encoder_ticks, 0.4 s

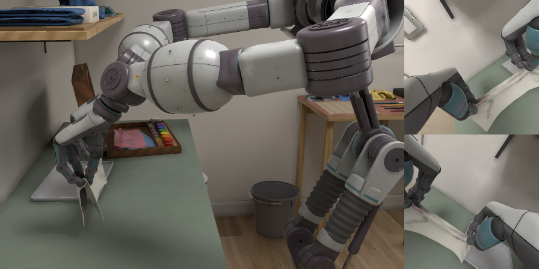R joints 103 11 -98 88 45 -74 86, 765 171 154, 1 0 -100, 100 2 1, 0, tips 22 52 153, 30 70 153, 6 61 155. L joints 94 64 -87 101 55 -51 46, 766 360 155, 0 0 -100, -100 6 0, 0, tips 21 -43 154, 28 -60 154, 6 -58 153. Torso joints 498. Base. Camera 591 1367 553, -10 -95 -29, -99 11 0
3219,2175,929,3051,2555,1203,3024,0,22,52,153,30,70,153,6,61,155,3123,2775,1057,3198,2669,1468,2567,0,21,-43,154,28,-60,154,6,-58,153,498,0,0,2048

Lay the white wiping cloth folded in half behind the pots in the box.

3230,2254,920,3197,2542,1172,3060,0,25,78,142,29,58,148,7,51,150,3113,2801,1059,3327,2600,1399,2688,0,25,-73,143,29,-46,147,7,-52,150,497,0,0,2048
